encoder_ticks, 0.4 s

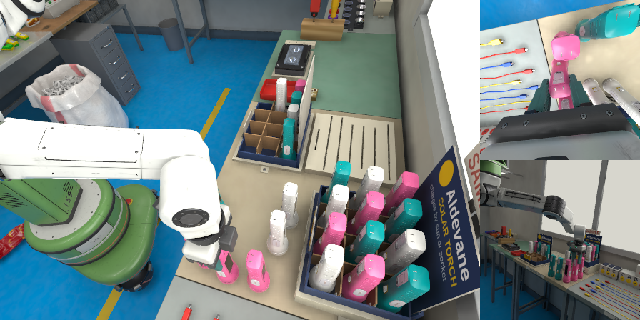R joints 87 88 -111 92 87 -69 27, 699 -436 121, 0 0 -100, 35 94 0, 38. Torso joints 515. Base. Camera 786 -618 630, -5 63 -78, 99 -6 -11
3039,3046,783,3099,3032,1262,2350,38,515,0,0,2048

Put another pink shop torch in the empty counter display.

3046,3091,822,3157,3064,1225,2388,28,518,0,0,2048
